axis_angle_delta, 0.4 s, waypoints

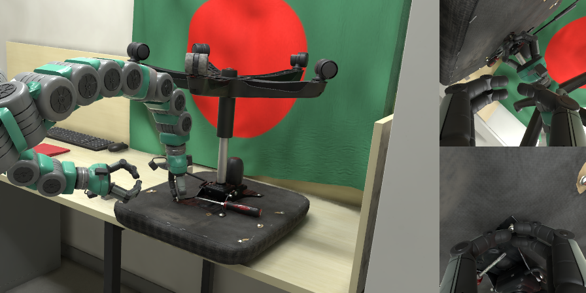R 816 -326 76, 12 -7 -99, 76 65 5, 1, tips 0 -11 129, 12 9 130, -12 5 129. L 682 -267 157, 75 -65 -13, 57 53 63, 12, tips 0 15 129, 12 -14 130, -12 -14 130. Camera -406 -931 591, 90 36 -25, 39 -92 7

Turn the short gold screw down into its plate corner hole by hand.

right position: -0.5 -0.3 -0.1; rotation: 0.12 -0.07 -0.99 57.8; gripper: 0.0; thumb: 0.0 0.2 -0.2; index: 0.0 -0.4 -0.1; middle: 0.0 0.0 -0.1
left position: 0.0 0.0 0.0; rotation: -0.94 -0.21 0.28 0.1; gripper: 1.2; thumb: 0.0 0.0 0.0; index: 0.0 0.0 0.0; middle: 0.0 0.0 0.0
